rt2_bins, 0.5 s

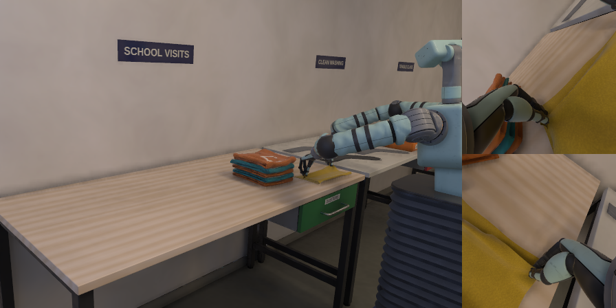R 602 -136 826, -49 20 -85, 87 0 -50, 0, tips 13 34 104, 15 42 105, 2 38 106. L 586 112 826, 7 0 -100, -100 0 -7, 0, tips 12 -34 106, 17 -44 106, 4 -42 106. Base. Camera -414 1637 1336, 68 -69 -24, -70 -71 5

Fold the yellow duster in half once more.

0 134 128 124 128 133 128 255 128 128 128 128 128 128 128 128 128 132 128 125 128 127 128 255 128 128 128 128 128 128 128 128 128 128 128 128
